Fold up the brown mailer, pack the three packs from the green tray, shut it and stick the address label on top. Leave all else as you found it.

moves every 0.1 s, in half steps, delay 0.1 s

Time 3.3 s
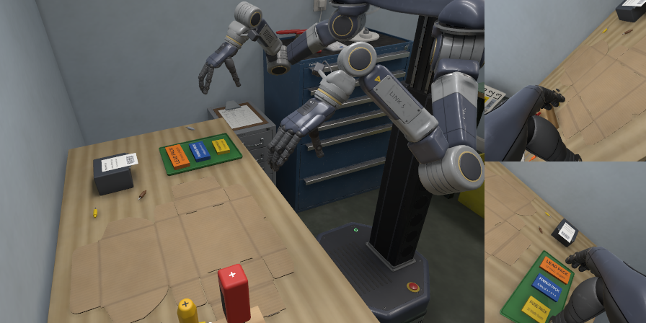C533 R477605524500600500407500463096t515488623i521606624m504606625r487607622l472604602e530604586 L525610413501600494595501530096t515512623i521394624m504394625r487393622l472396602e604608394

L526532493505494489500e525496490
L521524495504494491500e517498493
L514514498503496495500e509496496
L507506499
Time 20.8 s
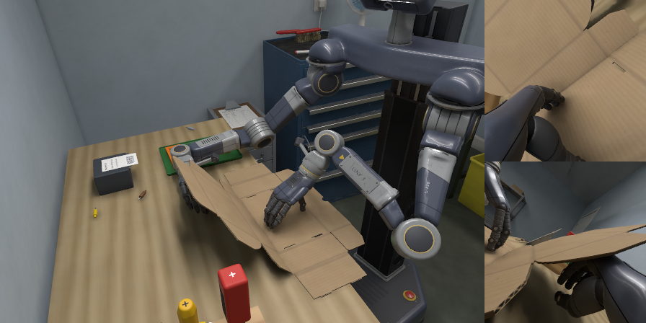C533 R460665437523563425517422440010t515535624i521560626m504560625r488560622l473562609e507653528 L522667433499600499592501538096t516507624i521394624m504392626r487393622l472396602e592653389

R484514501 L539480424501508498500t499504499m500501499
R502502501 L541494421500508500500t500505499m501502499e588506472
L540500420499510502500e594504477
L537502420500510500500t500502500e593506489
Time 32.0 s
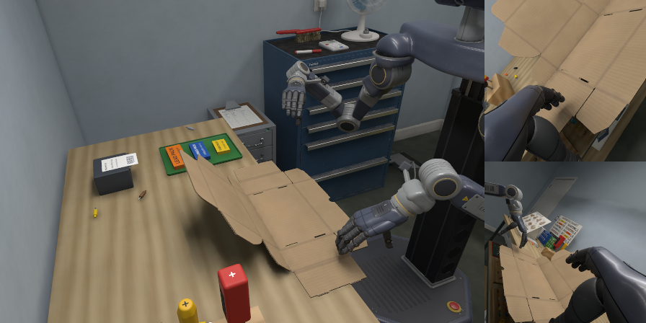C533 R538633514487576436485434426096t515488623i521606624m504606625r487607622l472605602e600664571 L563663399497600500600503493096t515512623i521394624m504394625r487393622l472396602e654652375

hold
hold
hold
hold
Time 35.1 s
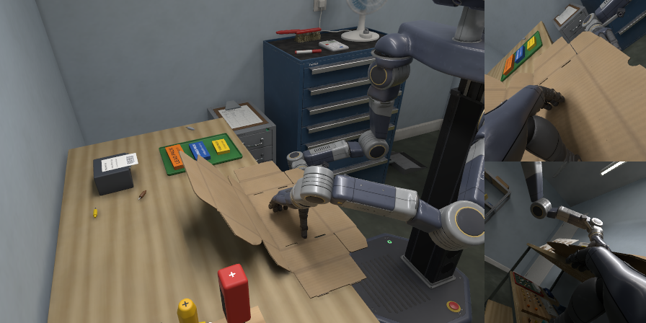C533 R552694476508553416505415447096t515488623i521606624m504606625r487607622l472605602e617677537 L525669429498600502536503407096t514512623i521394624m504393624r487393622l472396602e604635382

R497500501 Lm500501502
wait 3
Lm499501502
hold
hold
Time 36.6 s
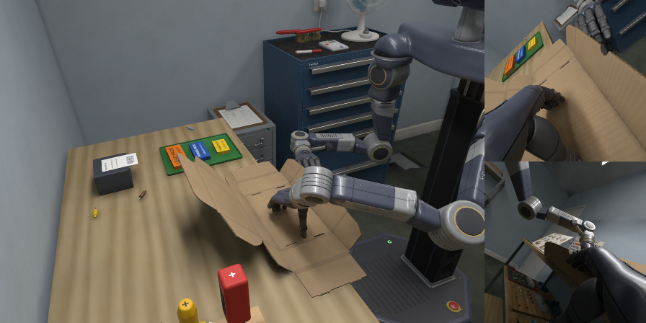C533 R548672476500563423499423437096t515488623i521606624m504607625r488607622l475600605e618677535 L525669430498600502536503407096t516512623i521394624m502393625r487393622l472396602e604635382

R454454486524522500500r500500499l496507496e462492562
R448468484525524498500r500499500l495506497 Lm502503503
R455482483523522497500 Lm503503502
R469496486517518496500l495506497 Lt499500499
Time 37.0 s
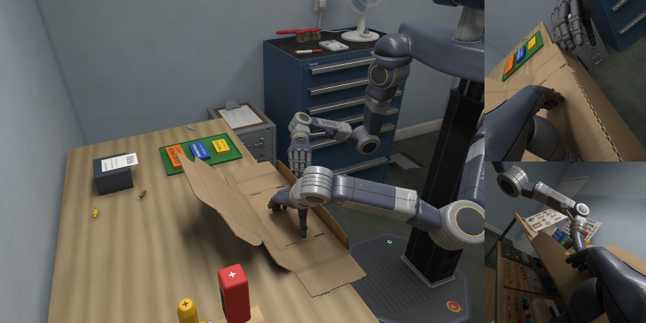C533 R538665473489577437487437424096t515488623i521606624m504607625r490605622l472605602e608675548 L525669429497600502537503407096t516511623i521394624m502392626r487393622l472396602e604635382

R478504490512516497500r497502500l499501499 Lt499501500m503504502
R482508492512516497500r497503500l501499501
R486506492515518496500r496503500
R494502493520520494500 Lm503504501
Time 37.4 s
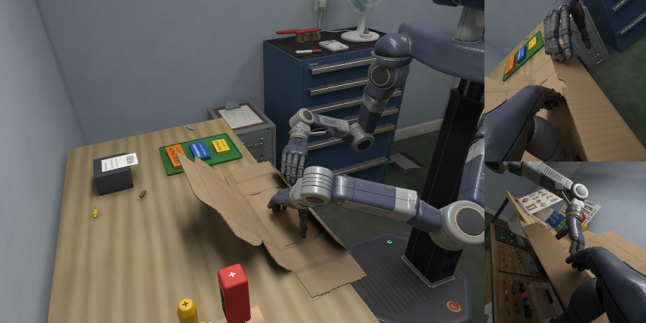C533 R534666471485584447476445420096t515488623i521606624m504607625r490607622l472605602e605674549 L525669429497600503537503407096t516512623i521394624m503392626r487393622l472396602e604635382

R513492501521522492500r495501500 Lt499501499m504505501
R538484512521520492500 Lt499500499
R549486524518518493500
R547492527515512491500r498497500 Lt498498501
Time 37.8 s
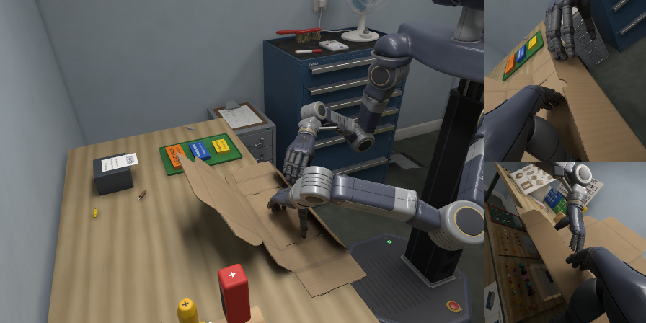C533 R540664474482591463462459417096t515488623i521606624m504607625r486609621l472605602e608675546 L524669429498600502537503407096t516513622i521394624m503392625r487393622l472396602e604635382

R539500526512506492500r499497500 Lt498497501
R530506526509502495500r500498500 Lt499496501m504506502
R523504528506500496500 Lt499495501
R519502530r502500500l500499501
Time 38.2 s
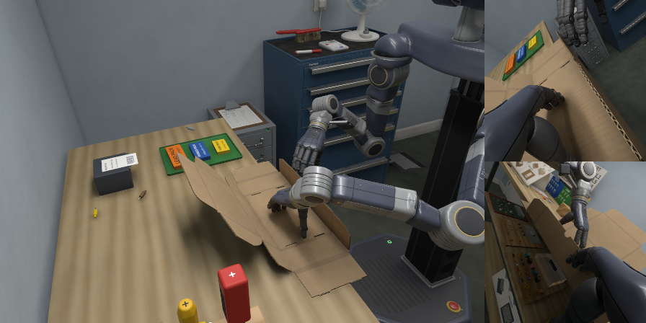C533 R547664480484594469457466416096t515488623i521606624m504607625r486606621l472605602e615677540 L524669429498600502537503407096t516512623i521394624m504392625r487393622l472396602e604635382

R521500537503498497500 Lt498494501m504507502
R524496545
R519498537 Lt498496500
R508500517l500501499 Lm504508502
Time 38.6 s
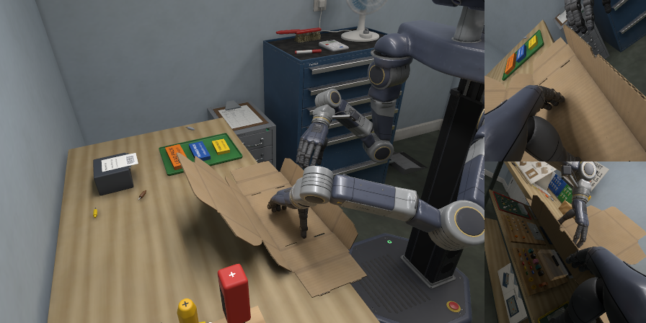C533 R551663489485594470457467416096t515488623i521606624m504607625r487607621l472603603e621677531 L525669429498600502537502407096t516511623i521394624m504391625r487393622l472396602e604635382

Lm504509502
Lt498495501
Lm504510502
Lm504510503
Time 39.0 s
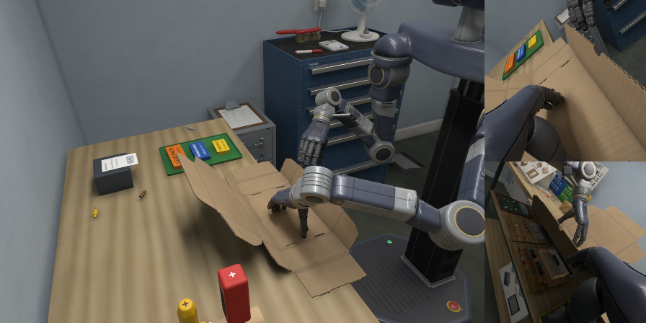C533 R551663489485595471457467416096t515488623i521606624m504607625r487607621l473601604e620677532 L524669429498600502537502407096t516512622i521394624m504392624r487393622l472396602e604635382

Lm504511503
Lt497494501
hold
R499502502 Lm503512503
Lt497495501
hold
Lm504513502
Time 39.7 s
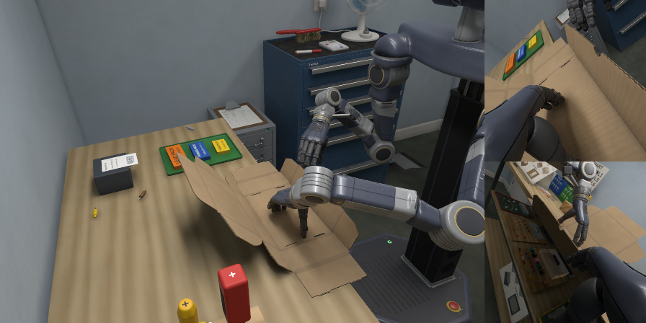C533 R551664490486595471458467416096t515488623i521606624m504607625r487607621l473601604e620677532 L524669429498600502538503407096t515512622i521394624m504392625r487393622l472396602e604635382

hold
hold
hold
Lm504513503
Lt497494501
hold
hold
Lm504514502
hold
hold
Lm503515503
hold
Lt497495501
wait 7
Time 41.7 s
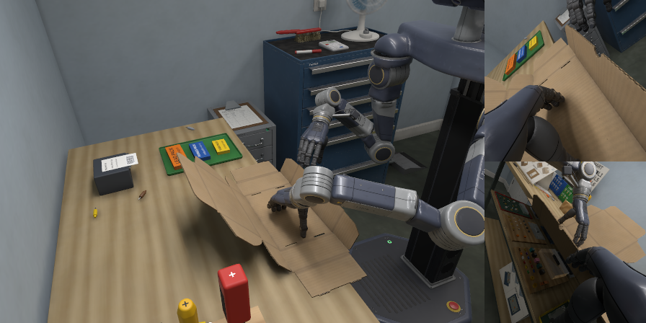C533 R551664490486595471457467416096t515488623i521606624m504607625r487607621l473602603e620677532 L524669430498600502537503407096t515512622i521394624m504394625r487393622l472396602e604635382

Lt498495501
hold
Lm502514502
hold
hold
hold
hold
L508524497
hold
Lt499495501
hold
hold
Lm503513502
hold
hold
hold
hold
hold
Lt499495501
hold
hold
hold
hold
Lt500495501
hold
hold
Lm503513503
hold
hold
hold
hold
hold
Lm502513502
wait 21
Lt500495501
hold
hold
hold
hold
hold
hold
hold
hold
hold
hold
hold
hold
hold
hold
hold
hold
Lt501495501
hold
Lm503513501
hold
hold
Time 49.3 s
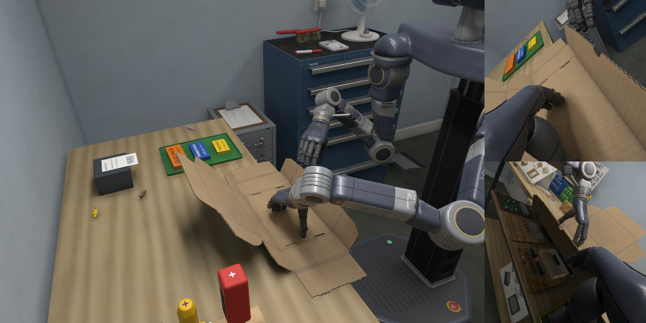C533 R551664490486595471457467416096t515488623i521606624m504607625r487607621l473603603e620677532 L524669430498600502537503407096t515512622i521394624m504393625r487393622l472396602e603635382

hold
hold
R494486513502504501500t500511502i500486502m500491501r500491500l500493504 L510504498497486497500m502513503
R489474526503506499500i500484502m500487501r500487500l500490505e464494587 L510486498498470499500
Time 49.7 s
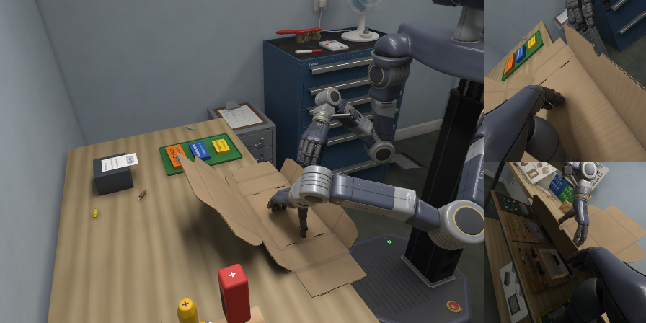C533 R550662491485595471456468416096t516490623i521604624m504605625r487605621l473602604e619677535 L525669430498600502540502409096t515509623i521394624m506397625r487393622l472396602e604635381

R488468532503506499500i500492501m500488500r500487500 L506468496499462502500t500498501
R490468533503508499500t499505500i500496500m500496500r500494500 L504456500501462503500t500503500m499498500
R489468530503508499500t499503500m500496500r500497500 L504454502503462503500m498490498
R487470529503506499500t500503500i500497500 L504454500502462505500t500504500m498488498
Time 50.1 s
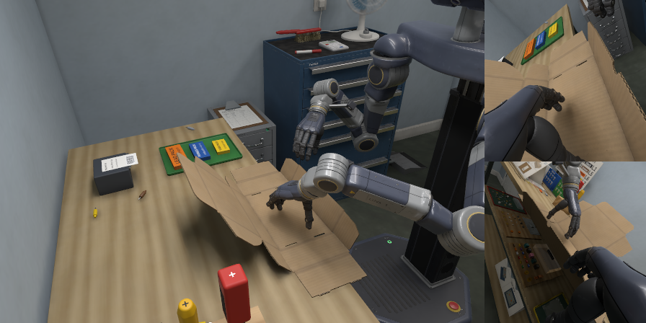C533 R547655498485596475452470418078t515500625i521592626m504594626r487593621l473593608e609674553 L526661429496600502565504424096t516510623i521394624m506402627r487393622l472396602e609635378

R487470529501506498500t500504500m500498500 L504456500502464505500e509486484
R486470527501508498500t501516500i500493500m500496499 L505456502503464503500
R483478514503510499500t500503500i500498500m500499500 L509456504503464503500
R479486497503512499500t500498500i500501500 L512458503502462505500
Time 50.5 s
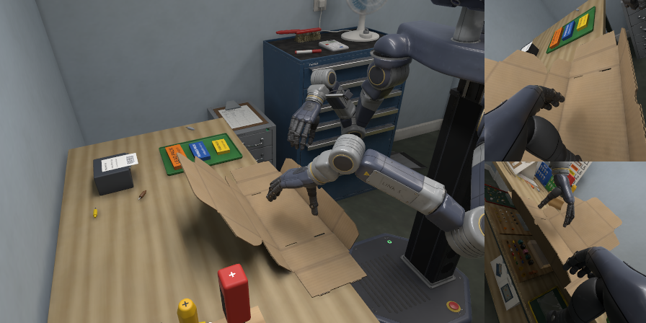C533 R544650503485596477446472420063t515511625i521587626m504590625r487592621l473593608e601669563 L526651430492600502583508445096t516512623i521394624m504394625r487393622l472396602e611633375

R477492483501516498500 L521466507502462505500
R476496476501518498500 L531474514503464503500
R474496475503516499500 L537482516503464503500
R474496475503516499500 L540486518503462503500
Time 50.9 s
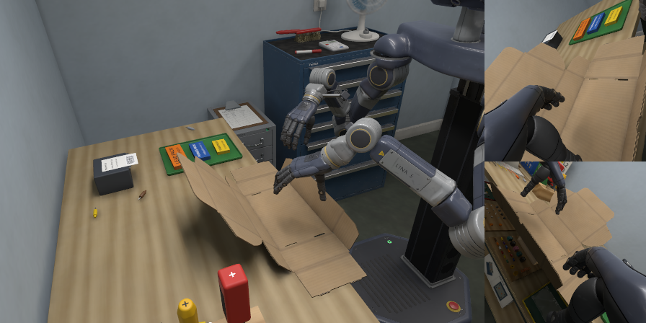C533 R538648498484597480437475427072t515504625i521590626m504591626r487592621l473593608e593666564 L532645432488599501595512471096t516512623i521394624m504394625r487393622l472396602e612632374

R476498476501518498500 L541492520503462503500
R476500476500516500500 L541494522503464503500e485496509
R476502476500516500500 L541496520501464503500
R476504476501516498500 L539500520500464504500
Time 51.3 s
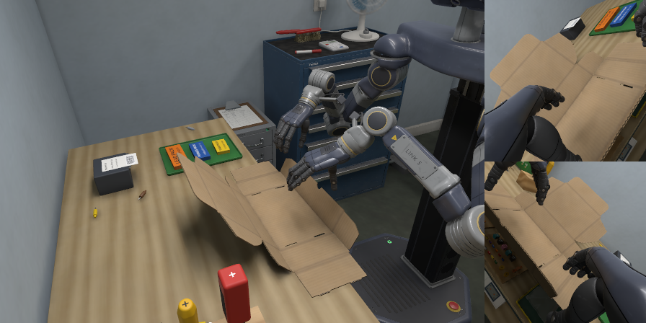C533 R532648493483597483427476436072t515504625i521590626m504591626r487592621l473593608e585663563 L541643436485599499599515499096t516512623i521394624m504394625r487393622l472396602e609632376

R477508479503516499500 L534512517503468503500
R478512481503518499500e480492491 L528530515502474501500
R481520483500518500500e494500489 L516562507500486500500
R485526489500516500500 L502590501
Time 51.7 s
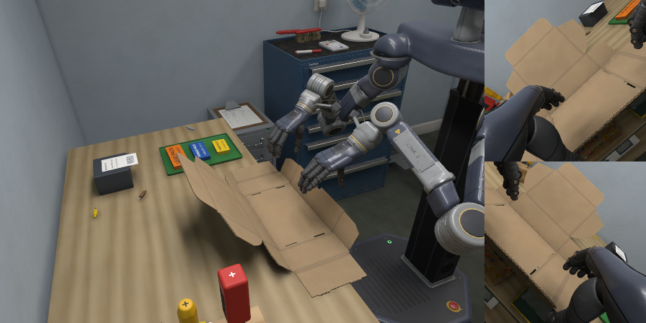C533 R526651489482598487419478446072t515504625i521590626m504591626r487592621l473593608e581662560 L546651439483599497597517518096t516512623i521394624m504394625r487393622l472396602e608637379

R490530493503516499500 L491600496500500500500e547546497
R491532496503516499500 L484594493e540534498
R494536499501516498500 L487566494e527524499
R497536503501516498500 L496534498
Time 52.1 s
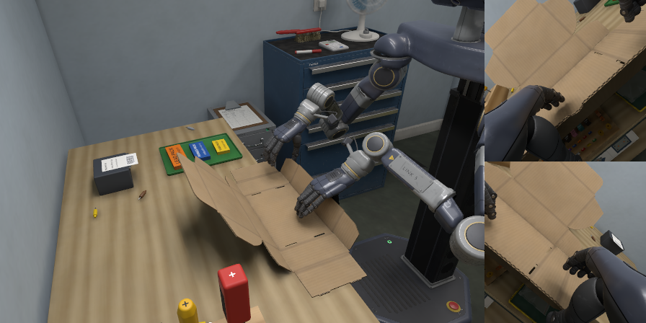C533 R524659488482598490413480456072t515504625i521590626m504591626r487592621l473593608e584665557 L543670438483599497597517518096t516512623i521394624m504394625r487393622l472396602e617645379

R496536505503518499500 L500520500
R498532504503516499500 L500518500
R499520502 L498518499
R498508499500502500500
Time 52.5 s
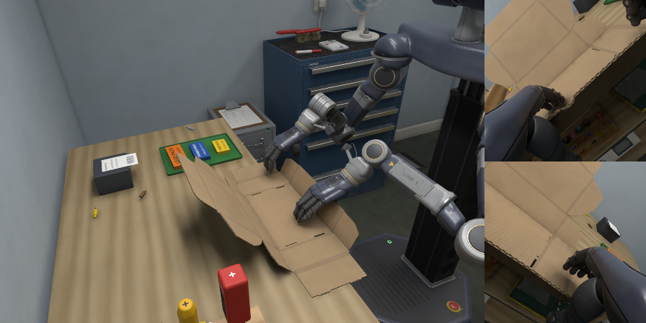C533 R524665489482598493408481465072t515504625i521590626m504591626r487592621l473593608e588668554 L543672438480598496596520518096t516512623i521394624m504393624r487393622l472396602e618646379

Lm500500502
Lm500500502
hold
Lm500500502
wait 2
Lm500499502
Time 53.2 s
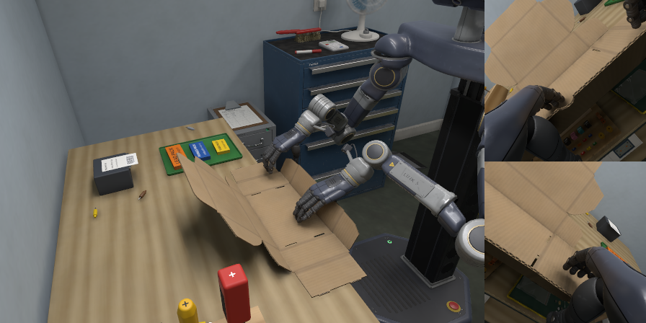C533 R523666489482598493408481465072t515504625i521590626m504591626r487592621l473593608e588668554 L543672438479598496596521518096t516512623i521394624m504394625r487393622l472396602e618647379

hold
hold
hold
hold
Lm501502502
hold
hold
hold
Lm500502501
hold
Lm500503501
hold
hold
hold
hold
hold
Lm501504502
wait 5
Lm500505501
hold
hold
R496500498 L502512495501510487500m500505502
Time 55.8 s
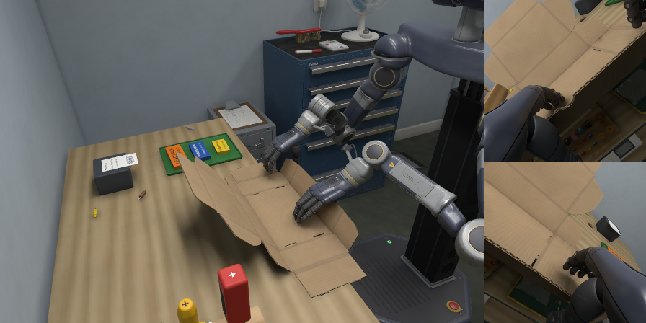C533 R523666489482598493408481465072t515504625i521590626m504591626r487592621l473593608e588668554 L542672438479598496596521518096t516512623i521394624m504393625r487393622l472396602e618647379

R492500499 L504510486503522484500
R488500497 L504508482502530481500
R487498494 L504508482503534479500e516464468
R474498489 L501508483503532479500t499501500m501506503e509460469
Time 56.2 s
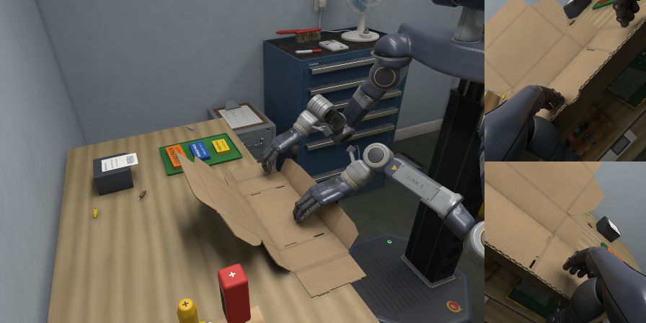C533 R521666488482598493408481465072t515504625i521590626m504591626r487592621l473593608e586667554 L543671435485599498599515501096t516512623i521394624m503393624r487393622l472396602e622641373

R454500484500502500500 L500508485501528478500
R449500477 L500508485499528478500
R452498470 L502510486498530479500
R463498455501500498500 L501512487498528484500
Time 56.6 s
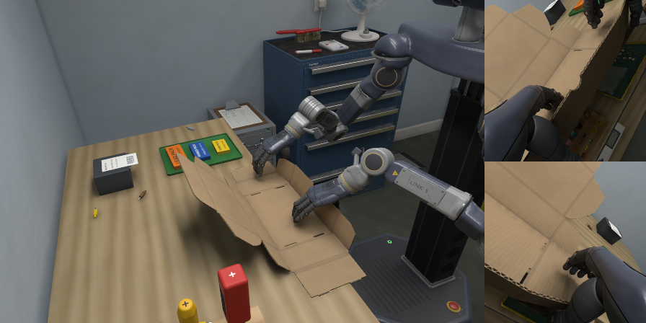C533 R512665484483598494408481466073t515503625i521590626m504591626r487592621l473593608e576662552 L543669432494600500598506480096t515513623i521394624m504393625r487393622l472396602e624634369

R477498438503500493500e438464468 L503514488499526487500
R498500425504500486500e439462456 L504516491500520489500
R521504417505500485500e448468444 L504516495500512491500
R515504461503500484500t501499500
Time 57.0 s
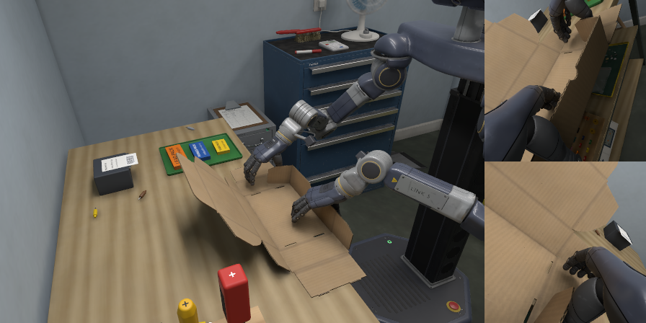C533 R509665470490599496407490465073t514503625i521590626m504591626r487592621l473593608e564655543 L542669430496600501593504464096t515513623i521394624m504394625r487393622l472396602e626632367

R483500534498500484500t501499499 Lt500499500
R459498583495500482500 Lm502506502
R456496594495498482500
R444494578495498482500
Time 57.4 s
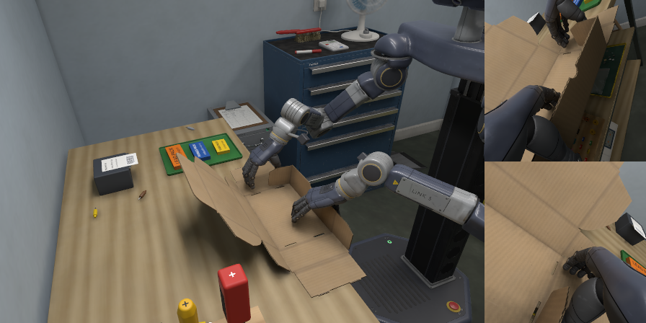C533 R505666477504600495406501465073t515502624i521590626m504591626r487592621l473593608e564654548 L542669429495600501593505463096t515513623i521394624m504393626r487393622l472396602e626633367

R425492550495498481500t500500501
R411494518495498481500e448442488
R407498488495500482500e441432465 Lm502507501
R430502465498500486500t500501500
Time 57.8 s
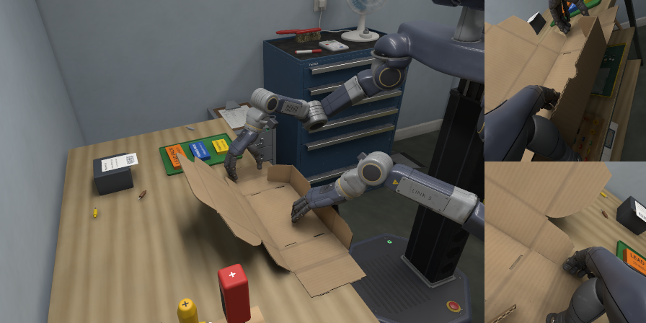C533 R489664485519598491408514463074t515502625i521590626m504591626r487592621l473593608e554642546 L542669429495600501593505464096t515512623i521394624m504393626r487393622l472396602e626632367

R472504449500498491500 L505516502
R521504463502498495500
R557500499503500493500t500498500i500502500m500501500r500501500l500501500 Lt500500499
R572500521502500495500m500502500l500501499 Lt500502499
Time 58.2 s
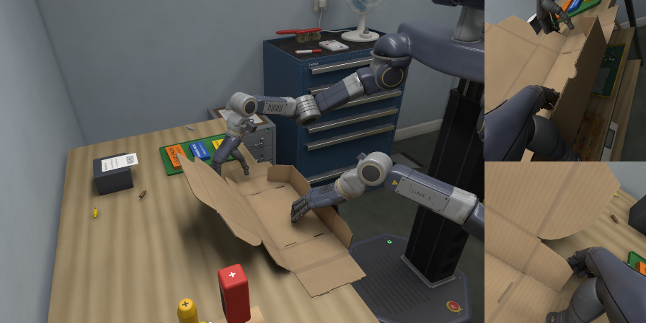C533 R487665478527596492410522462073t515503624i521591626m504591626r487592621l473593608e552640541 L542669429495600501593505463096t515512623i521394624m504393625r487393622l472396602e626632367

R572500521m500501500 Lt500503498
R567502506503500503500t500496500i500504500m500504500r500504500l499504498e528534525 Lt500503499m502507503
R562504488503502512500t500499500i500502500m500502500r500502500l499504499e528532517 Lt500502499
R553504469503502519500t500492500i500508500m500508500r500508500l500507497e525530502
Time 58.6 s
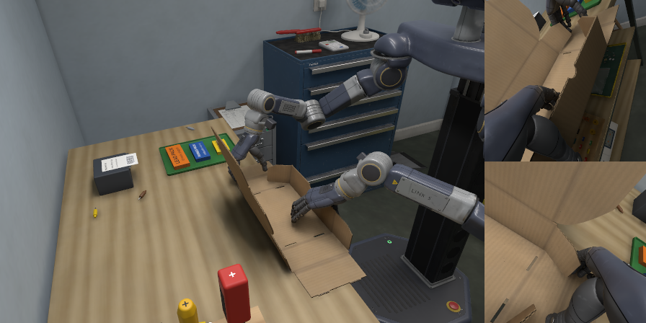C533 R502665481525597493410521463080t515499625i521595625m504594626r487594621l473592608e558648546 L542669429495600501593505464096t515516621i521394624m504393625r487393622l472396602e626633367

R545506452504502521500t500495500i501507500m500502500r500503500l499504498e516524488
R536502437505500524500t500491499i501510498m500509500r500509500l499508496e504514476
R526496426506500527500t500493498i501509496m500508499r500508500l499508496e492502464
R518494425506500520500t500493498i501508497r500506500l500506497e483490455
